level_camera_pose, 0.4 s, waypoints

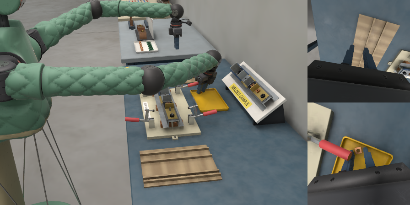R 226 727 1655, -22 94 26, 77 0 64, 26. L 117 576 1988, 0 100 -1, 11 -1 -99, 26. Base. Camera 748, -2 43 90, 100 4 0
R557682664478594526577500564026 L529644747500600499511499401026 B500500500

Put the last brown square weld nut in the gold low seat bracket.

R557682664478594526577500564000 L529644747500600500511499401026
